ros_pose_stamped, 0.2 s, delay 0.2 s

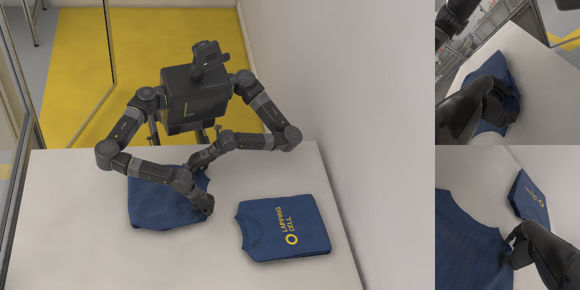R 536 -119 826, 11 -11 -99, 32 95 -7, 13, tips 15 27 125, 15 67 125, 7 43 75, -10 40 66, -22 39 60. L 321 -72 825, 1 -7 -100, 13 99 -7, 42, tips 15 -18 124, 21 -75 125, 4 -76 125, -13 -76 121, -28 -77 109. Base. Camera 1491 -526 2465, -59 27 -76, 33 94 8
right_pose: {position: {x: 0.5361, y: -0.1188, z: 0.8260}, orientation: {x: 0.160, y: 0.984, z: -0.044, w: 0.062}}
right_gripper: {position: 0.0135}
right_thumb: {thumb_x: 0.0147, thumb_y: 0.0266, thumb_z: 0.1245}
right_index: {index_x: 0.0150, index_y: 0.0667, index_z: 0.1250}
right_middle: {middle_x: 0.0066, middle_y: 0.0435, middle_z: 0.0747}
right_ring: {ring_x: -0.0098, ring_y: 0.0403, ring_z: 0.0658}
right_little: {little_x: -0.0216, little_y: 0.0390, little_z: 0.0599}
left_pose: {position: {x: 0.3207, y: -0.0716, z: 0.8254}, orientation: {x: 0.065, y: 0.997, z: -0.036, w: 0.007}}
left_gripper: {position: 0.0418}
left_thumb: {thumb_x: 0.0150, thumb_y: -0.0184, thumb_z: 0.1243}
left_index: {index_x: 0.0208, index_y: -0.0747, index_z: 0.1253}
left_middle: {middle_x: 0.0037, middle_y: -0.0756, middle_z: 0.1251}
left_ring: {ring_x: -0.0125, ring_y: -0.0758, ring_z: 0.1214}
left_little: {little_x: -0.0275, little_y: -0.0774, little_z: 0.1089}
base: {forward: 0.0000, left: 0.0000, turn_left: 0.000}

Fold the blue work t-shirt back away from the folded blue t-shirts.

right_pose: {position: {x: 0.5354, y: -0.1197, z: 0.8235}, orientation: {x: 0.159, y: 0.984, z: -0.043, w: 0.062}}
right_gripper: {position: 0.0140}
right_thumb: {thumb_x: 0.0145, thumb_y: 0.0265, thumb_z: 0.1241}
right_index: {index_x: 0.0147, index_y: 0.0671, index_z: 0.1251}
right_middle: {middle_x: 0.0065, middle_y: 0.0435, middle_z: 0.0748}
right_ring: {ring_x: -0.0098, ring_y: 0.0404, ring_z: 0.0658}
right_little: {little_x: -0.0214, little_y: 0.0391, little_z: 0.0601}
left_pose: {position: {x: 0.3209, y: -0.0712, z: 0.8233}, orientation: {x: 0.064, y: 0.997, z: -0.038, w: 0.009}}
left_gripper: {position: 0.0424}
left_thumb: {thumb_x: 0.0152, thumb_y: -0.0179, thumb_z: 0.1243}
left_index: {index_x: 0.0208, index_y: -0.0750, index_z: 0.1253}
left_middle: {middle_x: 0.0038, middle_y: -0.0757, middle_z: 0.1251}
left_ring: {ring_x: -0.0125, ring_y: -0.0760, ring_z: 0.1214}
left_little: {little_x: -0.0276, little_y: -0.0776, little_z: 0.1089}
base: {forward: 0.0000, left: 0.0001, turn_left: 0.000}
